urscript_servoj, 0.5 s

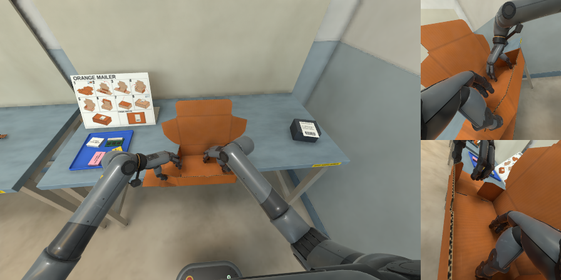R joints 13 14 -27 100 30 -68 -18, 545 -56 867, 2 1 -100, 64 77 2, 85, tips 16 -6 123, 28 96 125, 6 94 124, -17 97 121. L joints 0 34 -16 119 60 -63 -21, 486 134 923, 1 -27 -96, -63 74 -21, 53, tips 17 -11 124, 27 -80 125, 6 -81 124, -16 -82 121. Torso joints 741. Base. Camera 125 -5 1495, 68 -5 -73, -7 -100 0
servoj([0.2327, 0.2440, -0.4660, 1.7371, 0.5245, -1.1813, -0.3142]) # right
rq_move(30) # right
set_thumb([0.016, -0.006, 0.123]) # right
set_index([0.028, 0.096, 0.125]) # right
set_middle([0.006, 0.094, 0.124]) # right
set_ring([-0.017, 0.097, 0.121]) # right
servoj([0.0063, 0.5876, -0.2719, 2.0767, 1.0484, -1.0992, -0.3678]) # left
rq_move(114) # left
set_thumb([0.017, -0.011, 0.124]) # left
set_index([0.027, -0.080, 0.125]) # left
set_middle([0.006, -0.081, 0.124]) # left
set_ring([-0.016, -0.082, 0.121]) # left
set_torso([0.741])
set_base([0.000, 0.000, 0.0000])

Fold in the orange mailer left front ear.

servoj([0.2254, 0.2442, -0.4662, 1.7006, 0.5394, -1.1548, -0.3349]) # right
rq_move(37) # right
set_thumb([0.017, -0.002, 0.123]) # right
set_middle([0.006, 0.096, 0.125]) # right
set_ring([-0.017, 0.096, 0.121]) # right
servoj([0.2247, 0.5344, -0.3621, 1.8839, 1.1631, -1.1397, -0.4837]) # left
rq_move(120) # left
set_thumb([0.016, -0.014, 0.124]) # left
set_index([0.027, -0.081, 0.125]) # left
set_torso([0.740])
set_base([0.000, 0.000, 0.0001])
